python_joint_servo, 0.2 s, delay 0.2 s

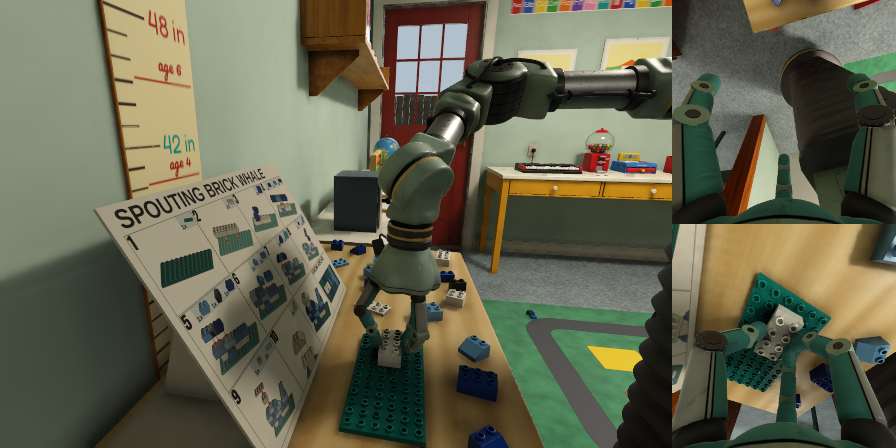R joints 93 16 -120 75 -101 71 50, 579 -102 31, 5 1 -100, -97 22 -4, 21, tips 0 -30 146, 6 11 141, -6 11 141. L joints 105 31 -71 124 -111 130 -33, 345 113 325, 0 0 -100, 10 -100 0, 142, tips 0 82 147, 71 -41 147, -71 -41 147. Torso joints 324. Base. Camera 676 350 334, -1 -96 -27, -100 1 0
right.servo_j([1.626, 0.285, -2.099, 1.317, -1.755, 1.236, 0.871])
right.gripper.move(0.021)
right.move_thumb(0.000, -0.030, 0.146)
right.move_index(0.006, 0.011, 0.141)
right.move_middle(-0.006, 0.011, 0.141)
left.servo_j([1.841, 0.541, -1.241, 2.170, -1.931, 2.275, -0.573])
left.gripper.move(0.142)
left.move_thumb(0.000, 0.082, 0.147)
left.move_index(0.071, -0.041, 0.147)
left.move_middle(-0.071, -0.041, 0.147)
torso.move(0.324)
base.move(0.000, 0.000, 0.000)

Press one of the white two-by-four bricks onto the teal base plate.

right.servo_j([1.612, 0.284, -2.101, 1.310, -1.760, 1.226, 0.872])
right.gripper.move(0.006)
right.move_thumb(0.000, -0.006, 0.136)
right.move_index(-0.005, -0.002, 0.132)
right.move_middle(0.004, -0.002, 0.132)
left.servo_j([1.841, 0.541, -1.243, 2.167, -1.932, 2.275, -0.576])
